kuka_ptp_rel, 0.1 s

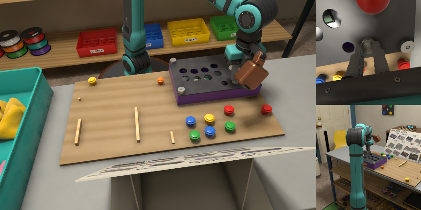R joints -14 5 99 0 76 34, 679 167 98, 0 0 -100, 33 94 0, 17. Camera 1074 -308 610, -61 25 -75, 45 89 -6

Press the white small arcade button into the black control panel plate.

PTP_REL {A1 0.02, A2 0.05, A3 0.47, A4 0.00, A5 -0.51, A6 -0.02}
GRIP(7.1)
